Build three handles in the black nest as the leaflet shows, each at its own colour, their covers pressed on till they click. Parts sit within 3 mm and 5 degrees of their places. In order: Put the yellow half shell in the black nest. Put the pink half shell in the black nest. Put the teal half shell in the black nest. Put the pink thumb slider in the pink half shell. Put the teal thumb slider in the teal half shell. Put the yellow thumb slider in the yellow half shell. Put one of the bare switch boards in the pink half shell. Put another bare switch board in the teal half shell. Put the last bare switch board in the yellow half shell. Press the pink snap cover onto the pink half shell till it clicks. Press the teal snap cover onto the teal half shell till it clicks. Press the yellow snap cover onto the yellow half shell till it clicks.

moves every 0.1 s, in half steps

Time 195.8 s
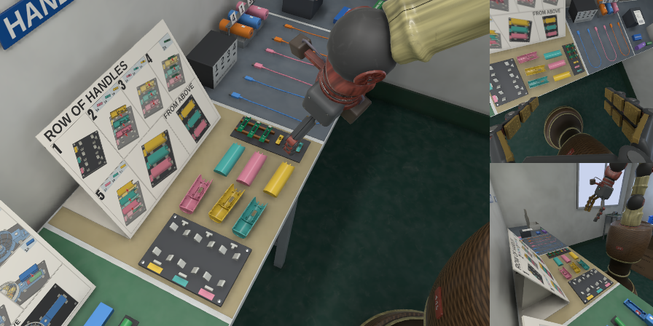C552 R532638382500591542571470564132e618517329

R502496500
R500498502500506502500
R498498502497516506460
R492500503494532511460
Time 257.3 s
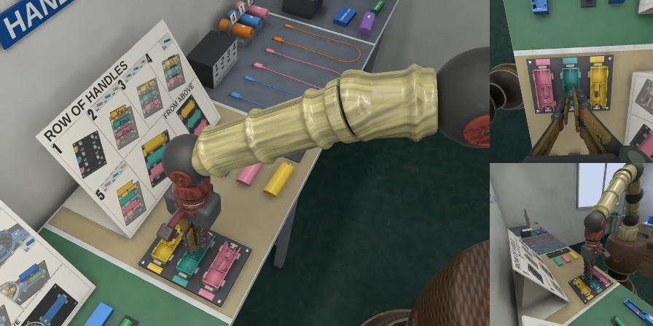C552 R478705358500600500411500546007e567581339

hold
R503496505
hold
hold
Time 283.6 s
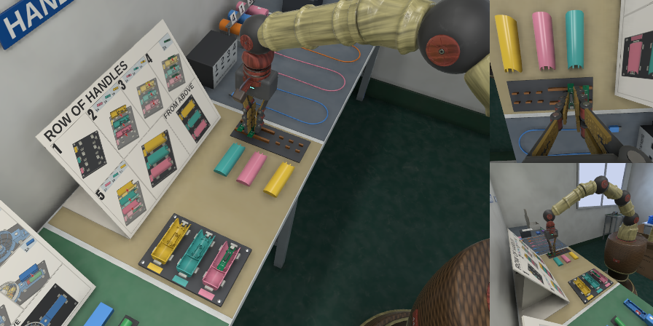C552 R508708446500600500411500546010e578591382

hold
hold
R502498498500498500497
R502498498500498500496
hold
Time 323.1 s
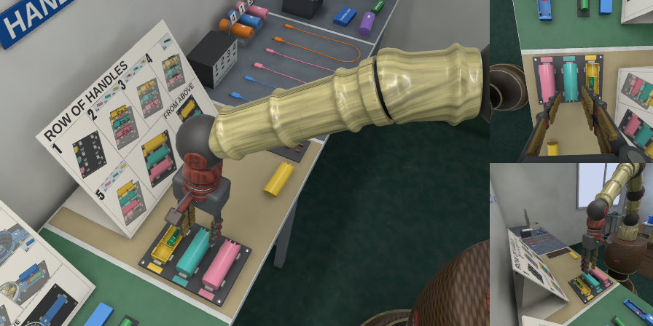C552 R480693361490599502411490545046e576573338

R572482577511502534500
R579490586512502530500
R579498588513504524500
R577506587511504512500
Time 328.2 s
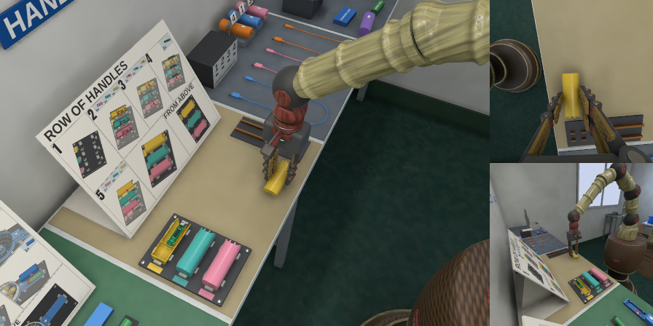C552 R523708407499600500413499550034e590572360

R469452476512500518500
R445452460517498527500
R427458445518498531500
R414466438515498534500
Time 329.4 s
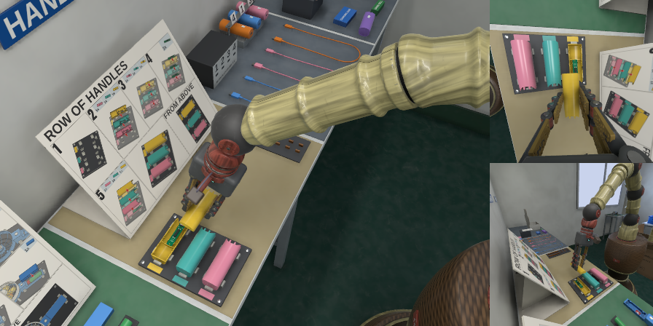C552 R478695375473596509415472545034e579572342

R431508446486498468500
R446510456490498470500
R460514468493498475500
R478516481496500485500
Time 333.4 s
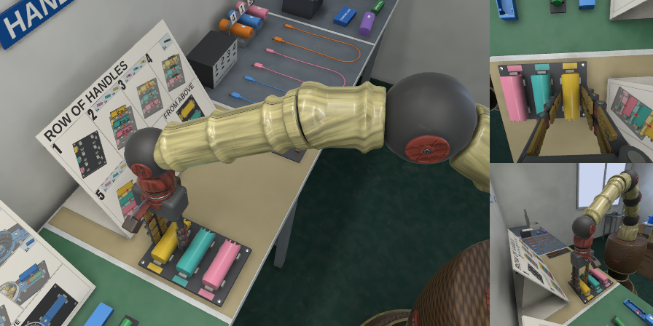C552 R462706363500600499411500545046e557592342

R504490501
R504480501
R502468500
R502462502
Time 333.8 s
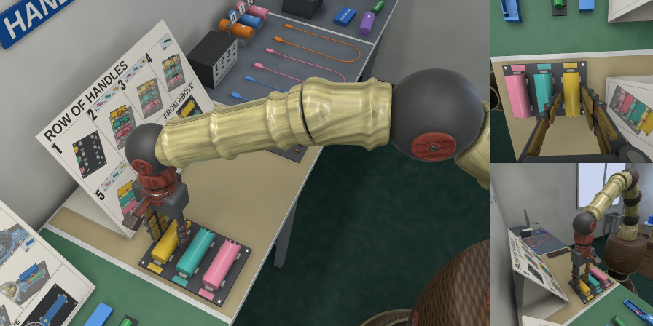C552 R462703363500600499411500545046e558590342

R502466502
R502478500
R502488500
hold
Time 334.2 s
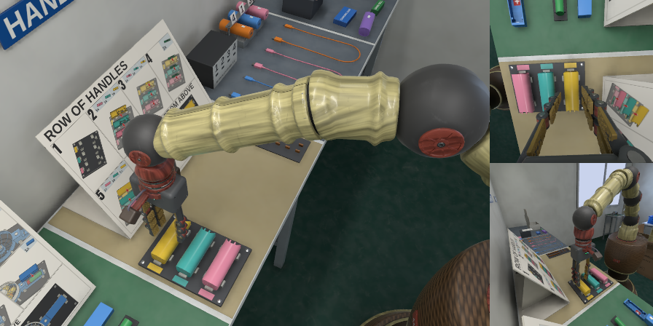C552 R463699363500600499411500545046e559589342

hold
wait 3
R502478500
R504456501500500502540
R516426502501498508540
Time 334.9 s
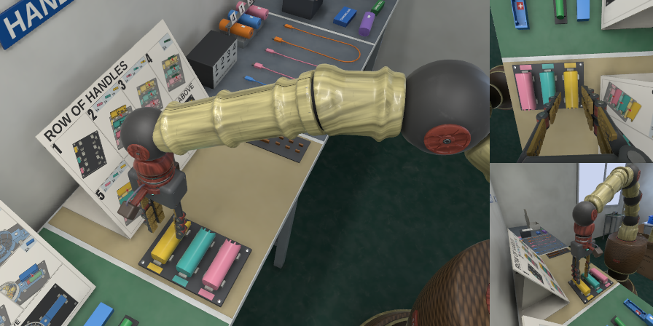C552 R462695363499600499411499545046e560587341

R532410504500498516540
R546408504498498528540
R558420506497498536540
R564440507497498538540
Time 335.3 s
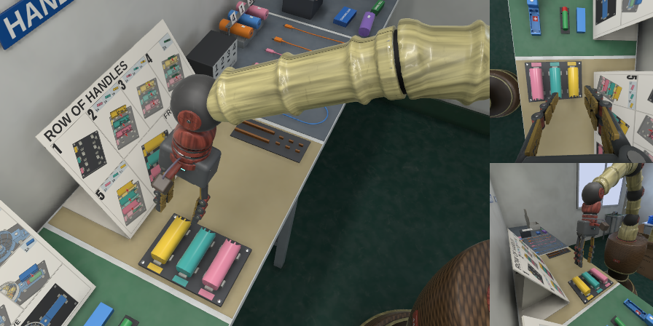C552 R472676363478597498412481544062e579570339

R560450506497498538500
R554464505497498534500
R546470504498498528500
R534480505499498520500
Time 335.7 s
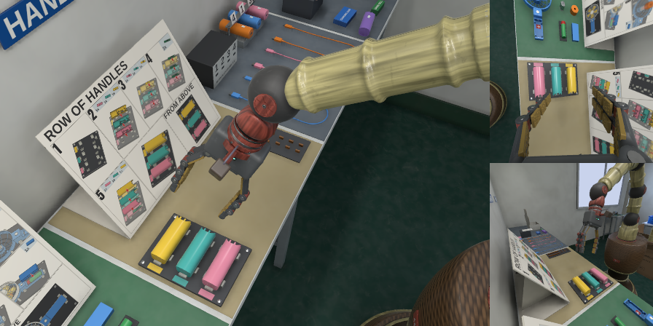C552 R482669365456590497419461543090e600559337

R524486503500498514500
R514494502
R506494501
hold
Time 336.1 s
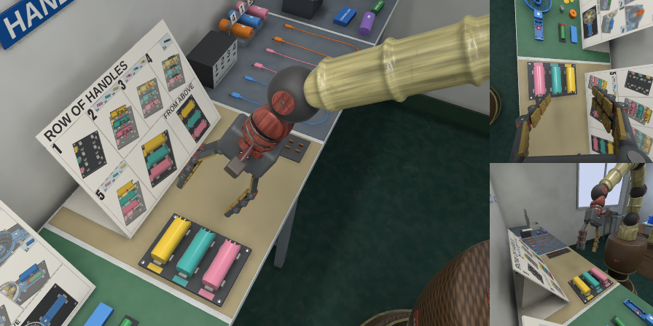C552 R484668365452587497420458543090e605558336

hold
hold
hold
hold
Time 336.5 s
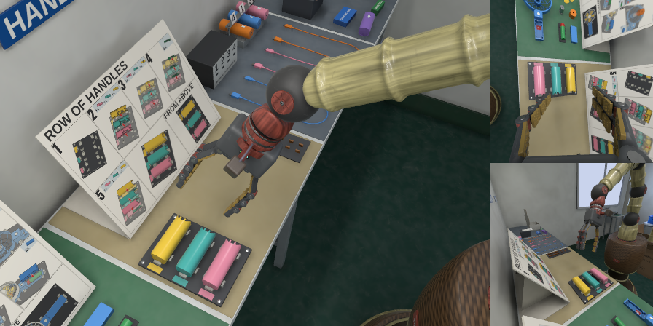C552 R484668365452588497420458543090e605558336

hold
hold
hold
hold
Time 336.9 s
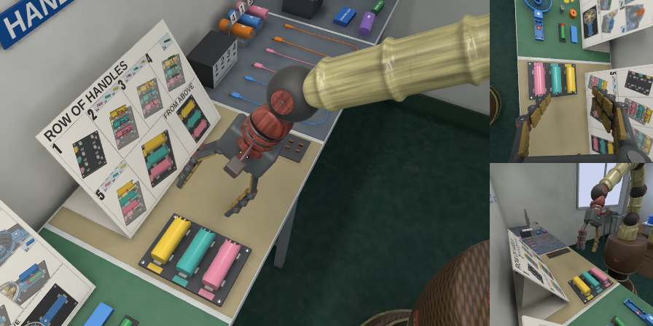C552 R484668365452588497420458543090e605558336

done
